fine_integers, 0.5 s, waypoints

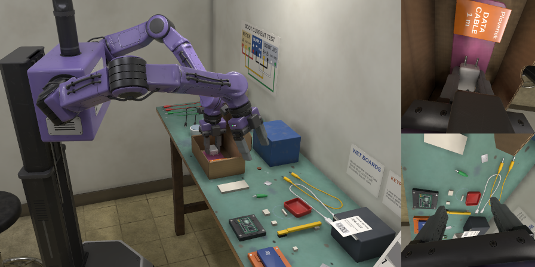R 641 -236 183, 36 -12 -93, 69 71 17, 81. L 523 41 33, 0 0 -100, -96 -27 0, 33. Base. Camera 444 -1313 779, 2 89 -45, 100 -3 -1
64082,-23648,18291,10761,25383,399,8086,52303,4079,3294,24974,-18985,-26,3278,0,0,0

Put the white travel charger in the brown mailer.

64017,-23665,18285,10891,25325,375,8086,52301,4053,2736,24840,-19155,3,4278,2,0,-4
